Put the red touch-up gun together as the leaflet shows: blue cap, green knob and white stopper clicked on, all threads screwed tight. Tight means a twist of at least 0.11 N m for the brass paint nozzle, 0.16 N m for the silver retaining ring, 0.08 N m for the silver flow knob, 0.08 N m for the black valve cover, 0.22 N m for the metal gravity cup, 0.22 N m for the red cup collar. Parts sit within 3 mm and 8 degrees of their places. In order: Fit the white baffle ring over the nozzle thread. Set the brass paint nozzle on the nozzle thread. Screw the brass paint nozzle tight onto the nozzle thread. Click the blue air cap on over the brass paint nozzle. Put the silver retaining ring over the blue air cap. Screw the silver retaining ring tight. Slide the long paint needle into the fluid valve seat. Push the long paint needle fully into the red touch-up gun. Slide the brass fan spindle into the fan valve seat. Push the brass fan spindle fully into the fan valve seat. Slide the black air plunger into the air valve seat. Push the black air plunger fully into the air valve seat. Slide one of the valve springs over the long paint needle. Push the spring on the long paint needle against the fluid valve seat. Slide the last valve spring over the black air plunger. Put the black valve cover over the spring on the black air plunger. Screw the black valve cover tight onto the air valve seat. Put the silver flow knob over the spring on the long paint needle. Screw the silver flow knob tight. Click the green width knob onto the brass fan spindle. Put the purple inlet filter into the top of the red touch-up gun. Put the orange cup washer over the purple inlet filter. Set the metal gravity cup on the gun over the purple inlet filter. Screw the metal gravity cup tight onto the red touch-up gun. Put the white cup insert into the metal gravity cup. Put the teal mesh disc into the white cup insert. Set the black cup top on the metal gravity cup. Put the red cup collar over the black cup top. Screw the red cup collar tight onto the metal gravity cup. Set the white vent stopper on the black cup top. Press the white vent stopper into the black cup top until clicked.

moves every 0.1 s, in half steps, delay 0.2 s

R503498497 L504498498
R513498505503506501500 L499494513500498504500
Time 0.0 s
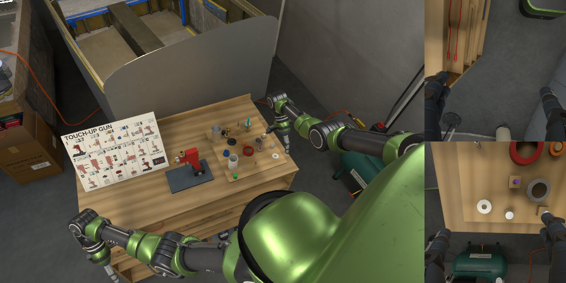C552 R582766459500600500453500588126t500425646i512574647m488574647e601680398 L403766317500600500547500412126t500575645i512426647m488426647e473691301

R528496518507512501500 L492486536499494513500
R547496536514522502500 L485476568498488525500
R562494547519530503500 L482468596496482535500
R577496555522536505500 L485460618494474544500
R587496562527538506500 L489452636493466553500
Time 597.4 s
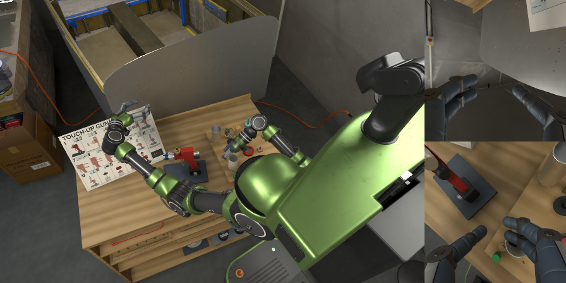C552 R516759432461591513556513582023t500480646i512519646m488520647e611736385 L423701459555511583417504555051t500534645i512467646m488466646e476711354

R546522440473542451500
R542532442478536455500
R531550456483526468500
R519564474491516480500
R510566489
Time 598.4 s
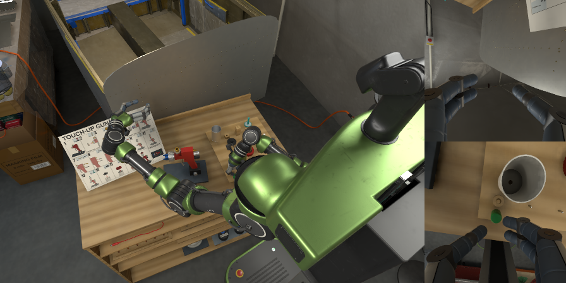C552 R527775419500600500581500559023t500480646i512519646m488520647e612737382 L423701459555511583416504555051t500534645i512467646m488466646e476711354

hold
R502510504
R501520506
R499530507498498501500
R500532504
R501530502
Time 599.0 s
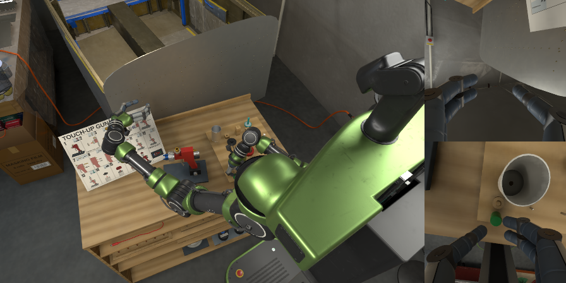C552 R527778420500600500581500559023t500480646i512519646m488520647e611737382 L423701459555511583416504555051t500534645i512467646m488466646e476711354

R503526501
R504520498
R502514499
R502508499
hold
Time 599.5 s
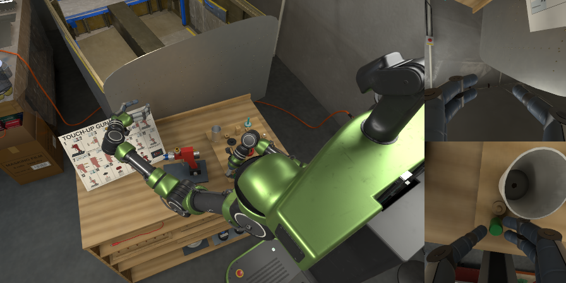C552 R526783420500600499580501560023t500480646i512519646m488520647e612737382 L423701459555511583416504555051t500534645i512467646m488466646e476711354

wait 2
Rt500505500i500496501m500494500
hold
Rt500506500i500495500m500494500
Rt500502499i500498499m500498499
Rt500511495i500492496m500491496
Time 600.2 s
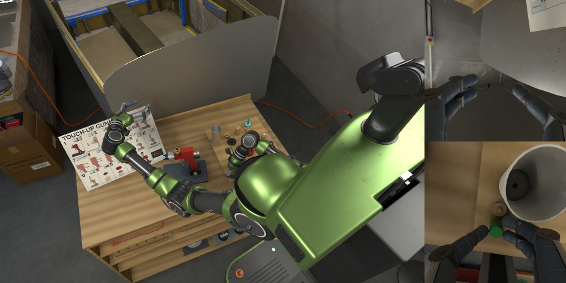C552 R526784421500600499580501560016t500483646i512516647m488516647e612737382 L423701459555511583416504555051t500534645i512467646m488466646e476711354

Rt500519491i500486494m500484493
Rt500523488i500482492m500480491
Rt500519491i500486495m500481492
Rt500516492i500489495m500482492
Ri500489496
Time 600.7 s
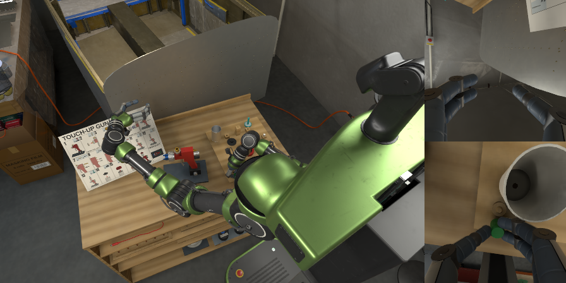C552 R526784421500600499580501560009t500487644i512511645m488515647e612737382 L423701459555511583416504555051t500534645i512467646m488466646e476711354

hold
hold
R504476498501500502500 Lt500496500i500504500m500505500
R505454498500498504500
R508438494499490518500 Lt500496500i500505500
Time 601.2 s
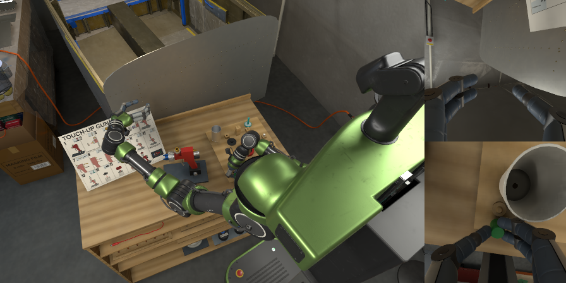C552 R526784420500600499580501560009t500487644i512512645m488515647e612737382 L423701459555511583416504555051t500534645i512467646m488466646e476711354

R512438492499482531500 Lt500496500i500504500m500505500
R512446488501474546500 Lt500496500i500504500m500505500
R512456488503470556500t500517492i500487494m500480491 L505498498t500496500i500504500
R506462489508468562500t500516493i500488495m500481492 L512510488497502499500t500496500i500504500m500504500
R499462494512468565500t500518492i500486494m500479491 L520524476492504497500t500496500i500504500m500504500
